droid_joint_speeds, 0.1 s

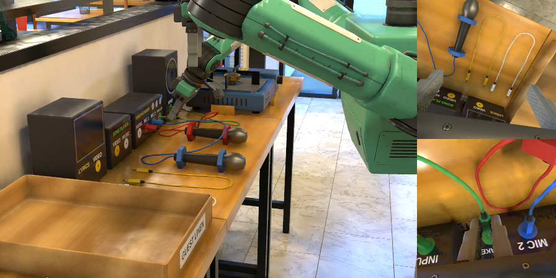R joints -45 121 24 114 68 -45 72, 600 -425 49, 48 -10 -87, 22 98 0, 13. L joints 117 15 -88 93 -63 97 -99, 500 -24 302, 0 0 -100, 0 100 0, 110. Torso joints 448. Base. Camera 397 1293 541, 5 -95 -31, -100 -5 0

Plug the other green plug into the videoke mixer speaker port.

[-0.12, 0.13, 0.07, -0.22, 0.15, 0.10, -0.11, 1.00, 0.00, 0.00, 0.00, -0.01, 0.00, 0.00, 0.00, 0.00, 0.000, 0.000, 0.000, 0.00]
